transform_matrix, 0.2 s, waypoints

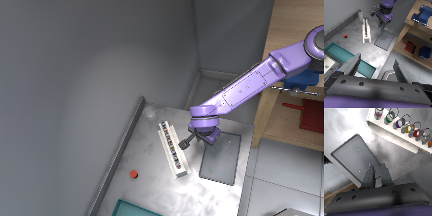R 560 -235 96, 7 -4 -100, 94 -32 8, 20. L 435 71 261, 30 -68 -67, -92 -38 -2, 94. Camera 440 69 884, 34 -42 -84, -92 -34 -20
right matrix: 0.323 0.944 0.073 0.560 0.946 -0.321 -0.036 -0.235 -0.011 0.080 -0.997 0.096; gripper: 0.020
left matrix: 0.241 -0.924 0.296 0.435 -0.629 -0.381 -0.677 0.071 0.739 -0.023 -0.674 0.261; gripper: 0.094

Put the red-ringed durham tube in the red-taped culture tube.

right matrix: 0.570 0.822 0.004 0.536 0.822 -0.570 -0.004 -0.237 -0.001 0.006 -1.000 0.059
left matrix: 0.241 -0.924 0.297 0.435 -0.630 -0.382 -0.677 0.071 0.739 -0.024 -0.674 0.261
